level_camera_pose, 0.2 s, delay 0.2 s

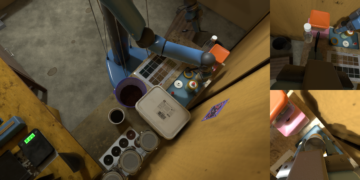R 411 860 391, 30 95 7, 24 0 -97, 57. L 377 753 653, 46 77 -45, -69 0 -72, 6. Base. Camera 952, 0 94 33, 100 0 0
R603715348530595507524500403057 L594688413546577455431500428006 B500500500

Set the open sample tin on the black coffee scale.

R586698362530595508524500403047 L594688413546577455431500428000
